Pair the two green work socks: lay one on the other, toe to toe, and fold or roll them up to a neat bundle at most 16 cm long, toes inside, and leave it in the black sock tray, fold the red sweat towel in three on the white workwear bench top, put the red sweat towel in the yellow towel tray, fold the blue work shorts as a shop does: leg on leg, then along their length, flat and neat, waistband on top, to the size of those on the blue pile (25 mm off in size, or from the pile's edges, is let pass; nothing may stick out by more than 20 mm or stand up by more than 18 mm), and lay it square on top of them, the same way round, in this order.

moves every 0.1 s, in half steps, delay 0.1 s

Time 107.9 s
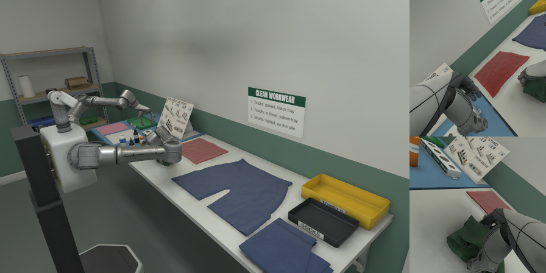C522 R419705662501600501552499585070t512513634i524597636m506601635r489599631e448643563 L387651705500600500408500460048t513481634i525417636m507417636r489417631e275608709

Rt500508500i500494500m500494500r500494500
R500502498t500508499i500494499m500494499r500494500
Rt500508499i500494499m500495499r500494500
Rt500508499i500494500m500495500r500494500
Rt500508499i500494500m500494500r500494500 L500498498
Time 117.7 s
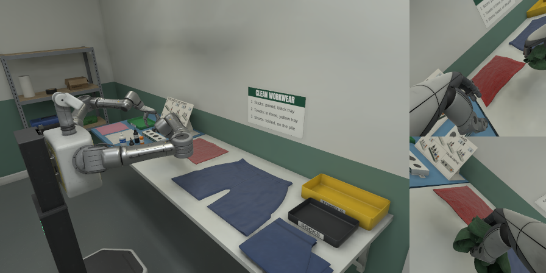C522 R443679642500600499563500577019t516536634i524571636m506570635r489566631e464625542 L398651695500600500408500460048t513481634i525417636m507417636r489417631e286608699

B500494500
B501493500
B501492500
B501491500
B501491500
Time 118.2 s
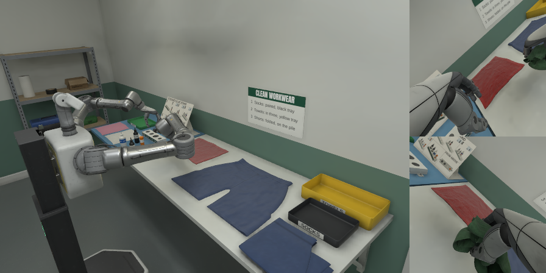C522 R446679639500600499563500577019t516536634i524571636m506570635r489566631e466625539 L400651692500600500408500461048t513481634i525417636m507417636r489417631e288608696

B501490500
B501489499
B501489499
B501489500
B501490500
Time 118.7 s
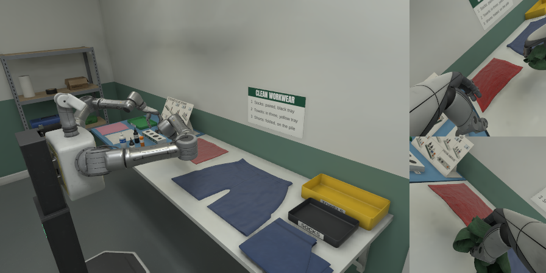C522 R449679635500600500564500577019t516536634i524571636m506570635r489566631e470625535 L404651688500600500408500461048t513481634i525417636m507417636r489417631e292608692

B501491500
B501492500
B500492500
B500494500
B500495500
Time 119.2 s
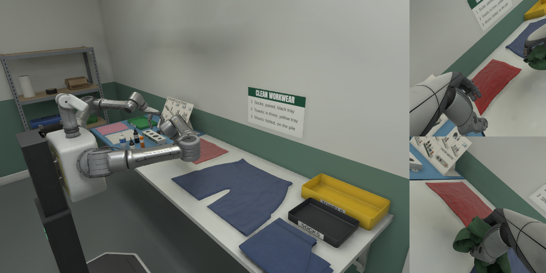C522 R452679632500600500564500577019t516536634i524571636m506570635r489566631e473625532 L407651685500600500408500461048t513481634i525417636m507417636r489417631e295608689

hold
hold
B500499500
B501498500
B501496500
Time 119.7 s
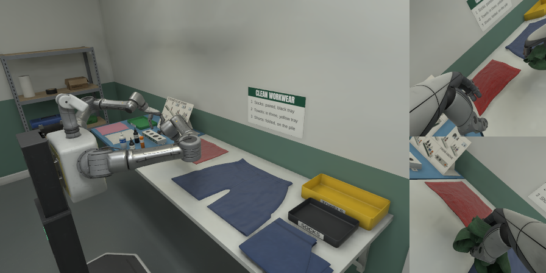C522 R453679631500600499563500577019t516536634i524571636m506570635r489566631e474625532 L407651684500600500408500461048t513481634i525417636m507417636r489417631e296608688

B501495500
B500493500
B500492500
B501491500
B501490500
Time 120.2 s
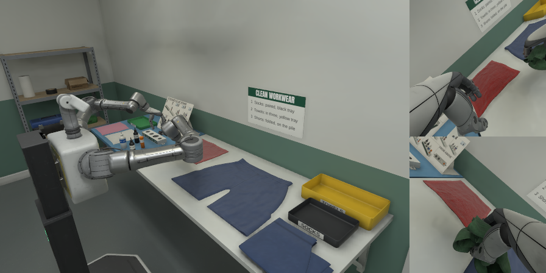C522 R455678628500600500564500577019t516536634i524571636m506570635r489566631e476625529 L410651681500600500408500461048t513481634i525417636m507417636r489417631e298608686

B501490499
B501489499
B501489500
B501489500
B501490500
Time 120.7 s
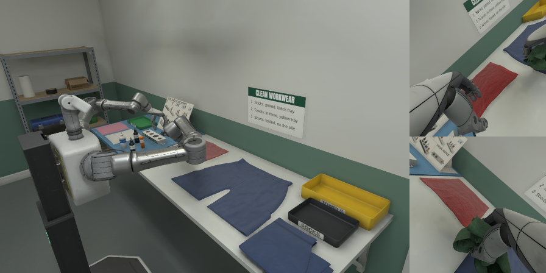C522 R459679624500600500564500577019t516536634i524571636m506570635r489566631e480625525 L414651677500600500408500461048t513481634i525417636m507417636r489417631e302608682

B501491500
B501492500
B501493500
B501493500
B500495500
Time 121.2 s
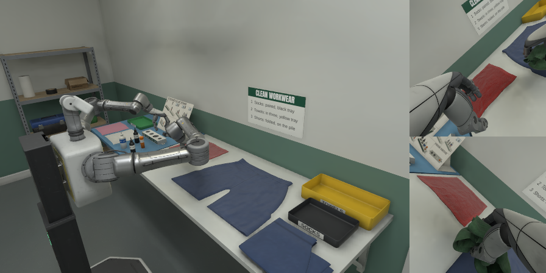C522 R462679621500600499564500577019t516536634i524571636m506570635r489566631e483625522 L417651674500600500408500461048t513481634i525417636m507417636r489417631e305608679

B500497500
hold
B500499500
B500498500
B500496500
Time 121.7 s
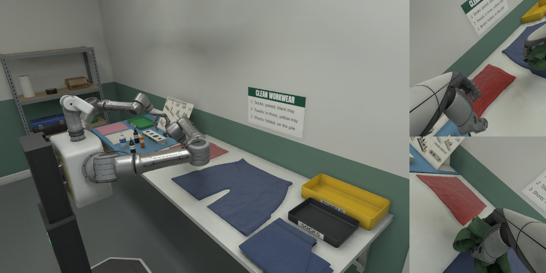C522 R463679621500600499564500577019t516536634i524571636m506570635r489566631e484625521 L418651674500600500408500461048t513481634i525417636m507417636r489417631e306608678

B501495500
B501493500
B501492500
B500491500
B501491500
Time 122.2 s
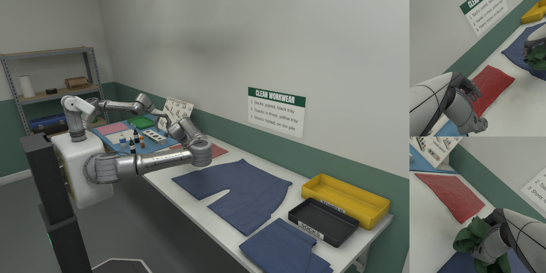C522 R466679618500600499564500577019t516536634i524571636m506570635r489566631e486625518 L420651671500600500408500461048t513481634i525417636m507417636r489417631e308608675

B501490500
B501489499
B501489499
B501489500
B501490500
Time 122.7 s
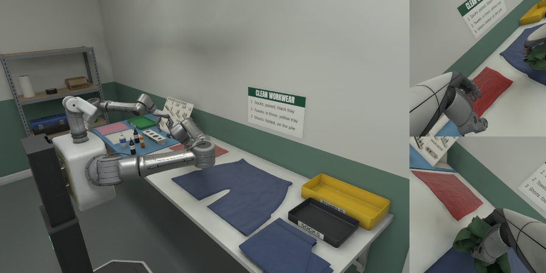C522 R470679614500600500564500577019t516536634i524571636m506570635r489566631e490625514 L424651667500600500408500461048t513481634i525417636m507417636r489417631e312608672

B501491500
B501492500
B501492500
B500493500
B500495500
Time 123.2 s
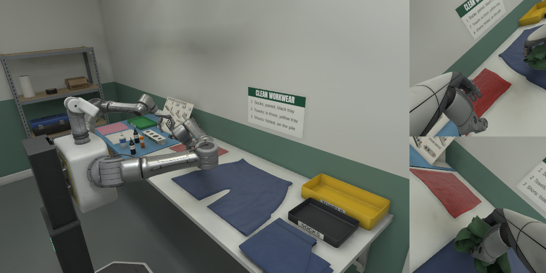C522 R473679611500600499564500577019t516536634i524571636m506570635r489566631e493625511 L427651664500600500408500461048t513481634i525417636m507417636r489417631e315608668

B500497500
hold
B500499500
B500498500
B500497500
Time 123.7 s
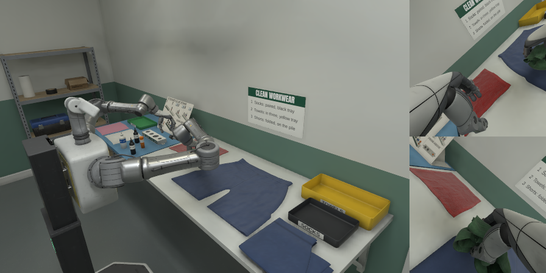C522 R473679610500600499564500577019t516536634i524571636m506570635r489566631e494625510 L428651663500600500408500461048t513481634i525417636m507417636r489417631e316608668

B501495500
B501494500
B501492500
B501491500
B501490500
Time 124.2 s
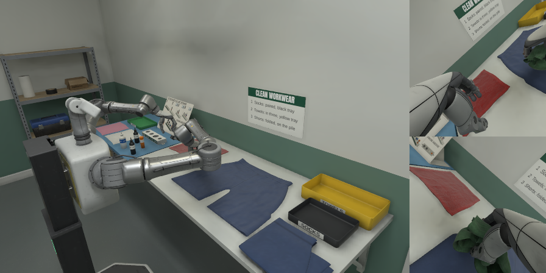C522 R476679607500600499564500577019t516536634i524571636m506570635r489566631e496625508 L430651661500600500408500461048t513481634i525417636m507417636r489417631e319608665

B501490500
B501490499
B501489500
B501489500
B501489500
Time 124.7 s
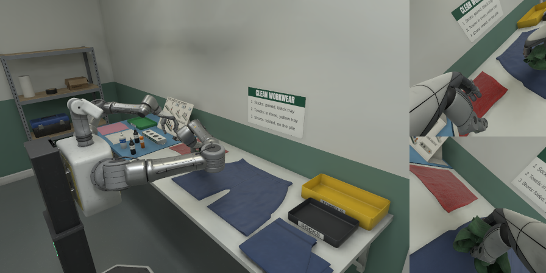C522 R479679604500600499564500577019t516536634i524571636m506570635r489566631e500625504 L434651657500600500408500461048t513481634i525417636m507417636r489417631e322608661

B501490499
B500491500
B500492500
B501493500
B501495500
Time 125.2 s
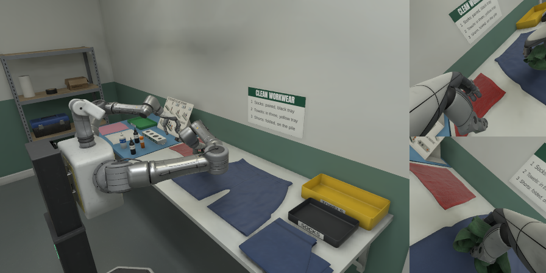C522 R482678600500600500564500577019t516536634i524571636m506570635r489566631e503625501 L437651653500600500408500461048t513481634i525417636m507417636r489417631e326608658

B500496500
hold
hold
B501499500
B501497500
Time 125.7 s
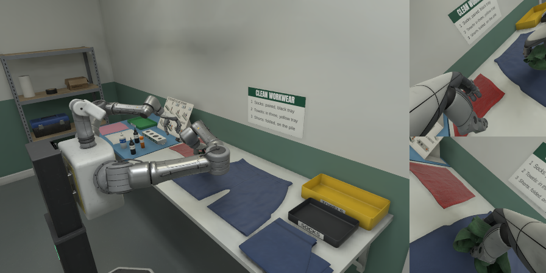C522 R483678599500600500564500577019t516536634i524571636m506570635r489566631e504625500 L438651652500600500408500461048t513481634i525417636m507417636r489417631e326608657

B501496500
B500495500
B500493500
B500491500
B501491500
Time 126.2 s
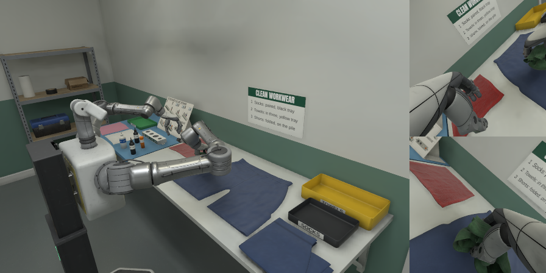C522 R485678597500600499564500577019t516536634i524571636m506570635r489566631e506625497 L440651650500600500408500461048t513481634i525417636m507417636r489417631e328608655

B501490500
B501490500
B501489500
B501489500
B501489500
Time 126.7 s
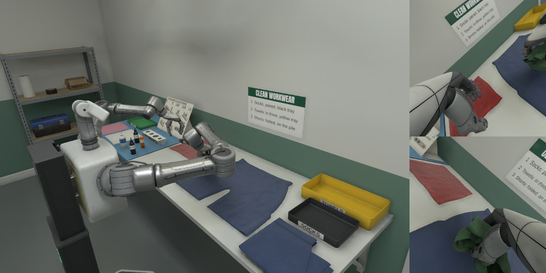C522 R489679593500600499564500577019t516536634i524571636m506570635r489566631e510625494 L444651646500600500408500461048t513481634i525417636m507417636r489417631e332608651

B501490499
B501491499
B501492500
B501493500
B501494500
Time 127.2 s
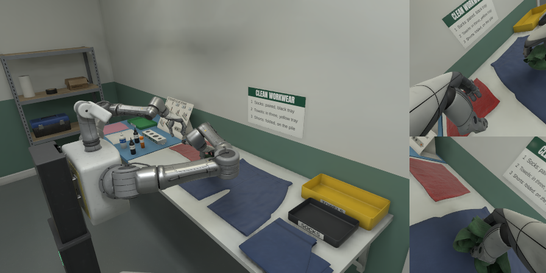C522 R493679590500600500564500577019t516536634i524571636m506570635r489566631e513625490 L448651643500600500408500461048t513481634i525417636m507417636r489417631e336608648

B500495500
hold
hold
B500499500
B500498500
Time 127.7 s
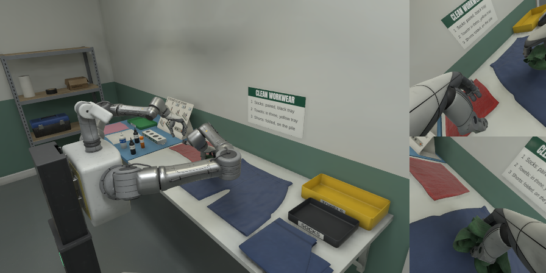C522 R493678589500600500564500577019t516536634i524571636m506570635r489566631e514625489 L448651642500600500408500461048t513481634i525417636m507417636r489417631e337608647

B501496500
B501494500
B501493500
B500492500
B501491500
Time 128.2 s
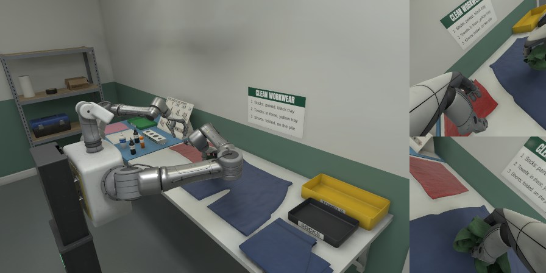C522 R496679586500600499564500577019t516536634i524571636m506570635r489566631e516625487 L451651640500600500408500461048t513481634i525417636m507417636r489417631e339608645

B501490500
B501490500
B501489500
B501489500
B501489500
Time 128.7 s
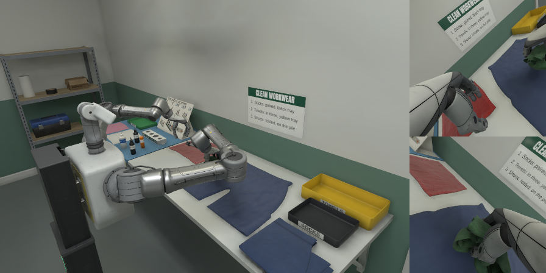C522 R499679583500600499564500577019t516536634i524571636m506570635r489566631e520625483 L454651636500600500408500461048t513481634i525417636m507417636r489417631e342608641

B501490499
B501491499
B501492500
B500493500
B500494500
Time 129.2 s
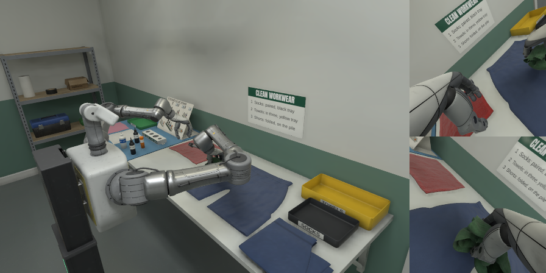C522 R503679579500600500564500577019t516536634i524571636m506570635r489566631e523625480 L458651633500600500408500461048t513481634i525417636m507417636r489417631e346608638

B500495500
hold
hold
B501499500
B501498500
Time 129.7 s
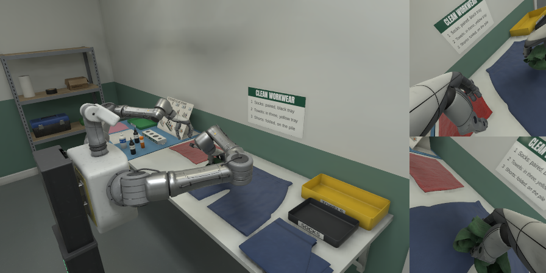C522 R503679578500600499564500577019t516536634i524571636m506570635r489566631e524625479 L459651631500600500408500461048t513481634i525417636m507417636r489417631e347608636

B500496500
B500494500
B501493500
B501492500
B501491500
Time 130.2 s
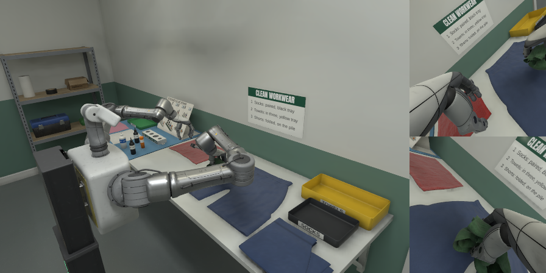C522 R506678576500600500564500577019t516536634i524571636m506570635r489566631e526625476 L461651629500600500408500461048t513481634i525417636m507417636r489417631e349608634

B501490500
B501490500
B501489499
B501489499
B501489500
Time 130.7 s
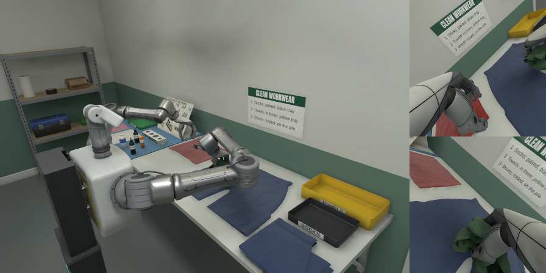C522 R509679572500600499564500577019t516536634i524571636m506570635r489566631e530625472 L465651625500600500408500461048t513481634i525417636m507417636r489417631e353608631

B501490500
B501491500
B501492500
B500493500
B500494500
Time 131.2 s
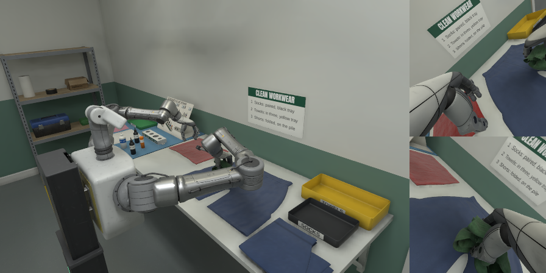C522 R513679569500600499564500577019t516536634i524571636m506570635r489566631e533625469 L468651622500600500408500461048t513481634i525417636m507417636r489417631e356608627

B500496500
B501497500
hold
B500499500
B500498500
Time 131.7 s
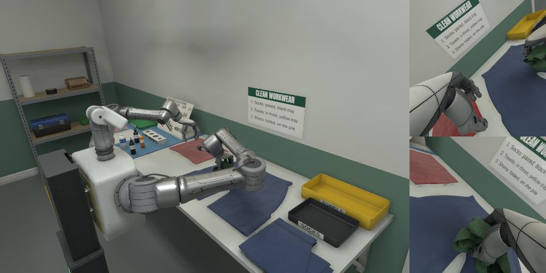C522 R514679568500600499564500577019t516536634i524571636m506570635r489566631e534625468 L469651621500600500408500461048t513481634i525417636m507417636r489417631e357608626

B500496500
B500494500
B501492500
B501490500
B501489500
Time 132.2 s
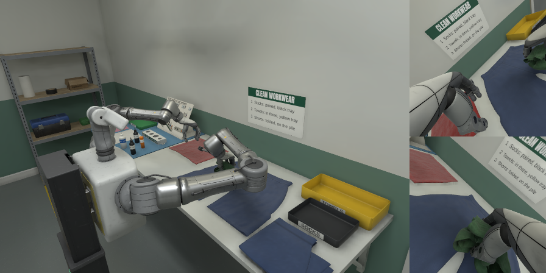C522 R516679565500600499564500577019t516536634i524571636m506570635r489566631e536625466 L471651619500600500408500461048t513481634i525417636m507417636r489417631e359608624

B501488500
B502486500
B501485500
B501484499
B501484499
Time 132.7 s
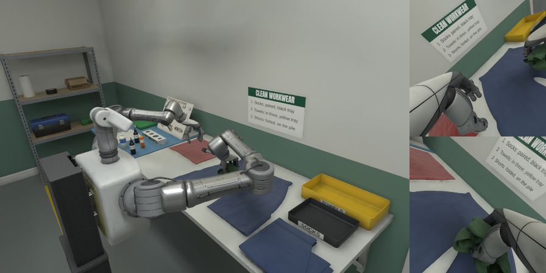C522 R521679560500600499564500577019t516536634i524571636m506570635r489566631e541625460 L476651613500600500408500461048t513481634i525417636m507417636r489417631e364608619

B502483500
B502482500
B502482500
B502482500
B502482500
